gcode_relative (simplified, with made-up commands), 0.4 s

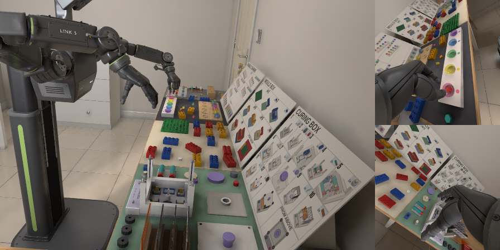R 397 -312 245, 0 0 -100, 100 0 0, 81, tips 13 -10 103, 18 89 104, 3 90 105, -11 90 102, -24 88 86. L 451 528 65, 1 0 -100, -61 79 0, 10, tips 12 -23 105, 12 -55 106, 6 -36 62, -8 -34 56, -18 -33 50. Base. Camera 545 -1159 515, 1 93 -36, 100 2 8

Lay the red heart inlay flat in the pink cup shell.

T2 G91 G1 X0.0 Y0.2 Z0.9 A0.0 B0.0 C0.0 S10.1
